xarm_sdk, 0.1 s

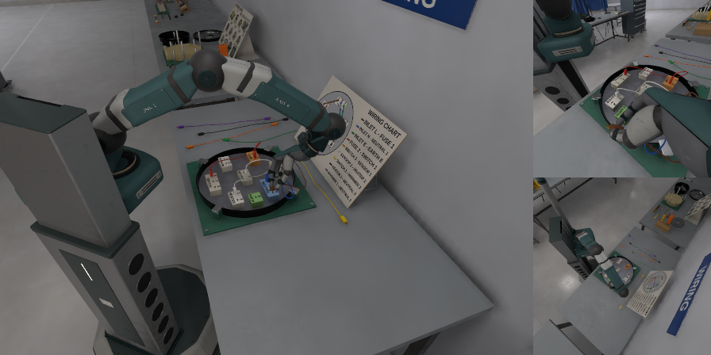R 211 -436 135, -68 12 -73, 46 84 -29, 2, tips 17 35 124, 16 59 125, 7 44 65. Base. Camera -466 -662 766, 72 27 -65, 35 -94 0
arm.set_servo_cartesian([210.6, -436.1, 135.4, -158.2, -38.7, 137.2])
arm.set_gripper_position(16)
arm.move_thumb(16.8, 35.0, 123.6)
arm.move_index(16.1, 59.3, 124.7)
arm.move_middle(6.6, 44.5, 65.1)
base.move(0.0, 0.0, 0.0)

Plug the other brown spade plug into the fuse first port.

arm.set_servo_cartesian([204.0, -431.0, 138.7, -147.8, -34.1, 121.4])
arm.set_gripper_position(0)
arm.move_thumb(17.8, 43.0, 121.6)
arm.move_index(17.1, 51.2, 122.7)
arm.move_middle(6.6, 44.5, 63.1)
base.move(0.3, 0.0, 0.0)
